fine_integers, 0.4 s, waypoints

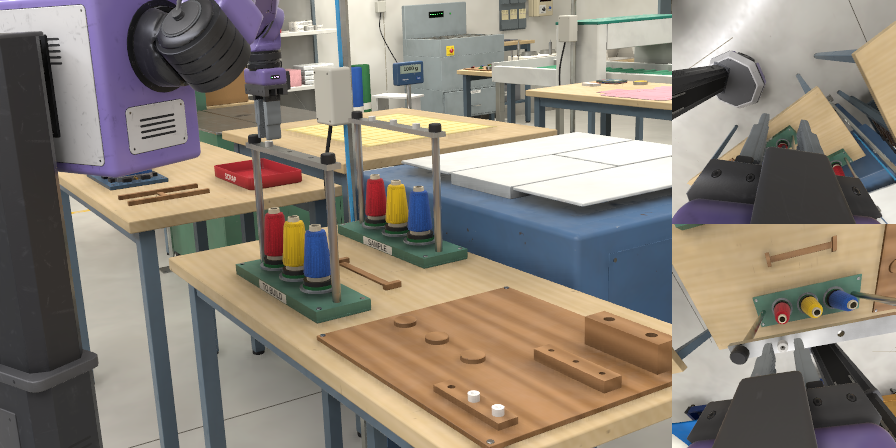R 496 21 292, -1 -1 -100, -44 -90 1, 29. L 360 330 361, 0 0 -100, 97 26 0, 41. Base. Camera -784 -1088 534, 77 58 -25, 59 -81 -6
49640,2074,29178,30554,-7009,-68,2890,36043,33025,36057,19148,24869,-42,4145,0,0,0

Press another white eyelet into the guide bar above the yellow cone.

47062,-14418,28782,30182,-8686,-6,2890,36004,32986,36085,19147,24867,-32,4145,-3,1,2
